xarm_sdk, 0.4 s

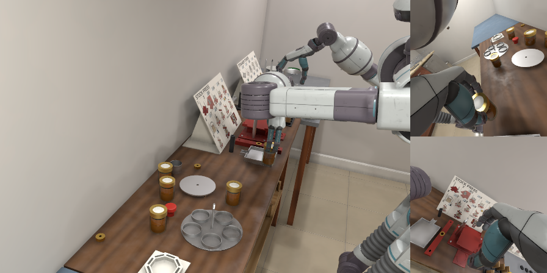R 481 -514 338, 0 0 -100, 100 -5 0, 80, tips 21 7 153, 34 108 154, 9 108 154. L 485 -171 144, 2 1 -100, 28 -96 0, 49, tips 21 -22 153, 35 -91 155, 9 -92 154. Base. Camera 307 1305 862, 27 -86 -43, -94 -33 7
right.set_servo_cartesian([480.9, -514.1, 337.8, -180.0, 0.1, 87.0])
right.set_gripper_position(574)
right.move_thumb(21.5, 7.3, 153.2)
right.move_index(33.5, 107.9, 154.5)
right.move_middle(9.2, 108.2, 154.4)
left.set_servo_cartesian([485.4, -170.6, 144.4, 180.0, -1.3, 16.1])
left.set_gripper_position(352)
left.move_thumb(21.1, -22.2, 153.3)
left.move_index(34.5, -91.2, 154.9)
left.move_middle(9.1, -92.5, 154.2)
base.move(0.0, 0.0, 0.0)

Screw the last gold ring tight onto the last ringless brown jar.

right.set_servo_cartesian([480.7, -514.2, 337.0, -179.9, 0.1, 87.0])
right.move_thumb(21.4, 6.8, 153.2)
right.move_index(34.1, 108.4, 154.5)
right.move_middle(9.2, 108.0, 154.3)
left.set_servo_cartesian([501.6, -174.8, 236.4, 180.2, -1.0, 51.0])
left.set_gripper_position(248)
left.move_thumb(23.4, -48.7, 148.1)
left.move_index(32.1, -78.2, 152.3)
left.move_middle(9.0, -80.0, 151.0)
base.move(0.0, 0.1, 0.0)
